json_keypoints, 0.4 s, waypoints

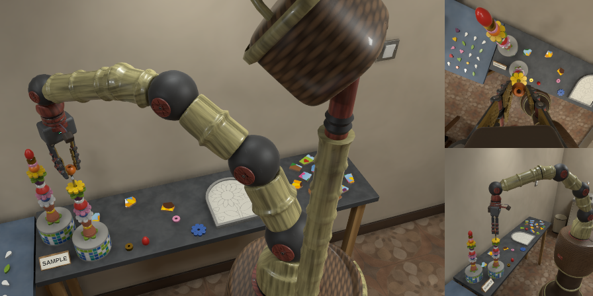R 734 -108 1135, 0 0 -100, -49 -87 0, 32. Base. Camera -21 705 2047, 24 -73 -64, -95 -30 -1
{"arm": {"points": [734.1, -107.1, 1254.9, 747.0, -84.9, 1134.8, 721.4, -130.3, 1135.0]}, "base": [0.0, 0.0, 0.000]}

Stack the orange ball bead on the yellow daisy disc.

{"arm": {"points": [734.7, -107.2, 1218.5, 745.2, -89.2, 1098.4, 724.4, -126.3, 1098.6]}, "base": [0.2, 0.1, 0.000]}
